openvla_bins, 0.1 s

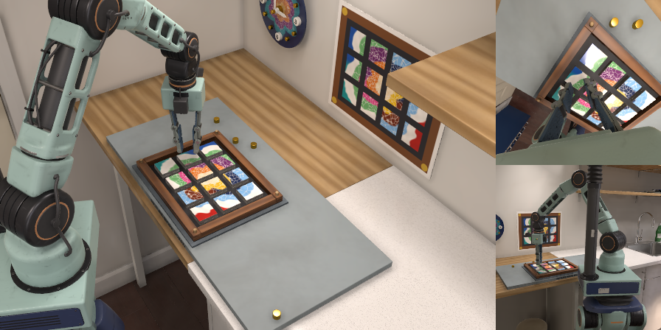R -152 -54 1452, 0 76 65, 100 5 -6, 28. Base. Camera 1000, 0 -76 -65

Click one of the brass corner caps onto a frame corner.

135 116 142 128 145 144 52 128 128 128
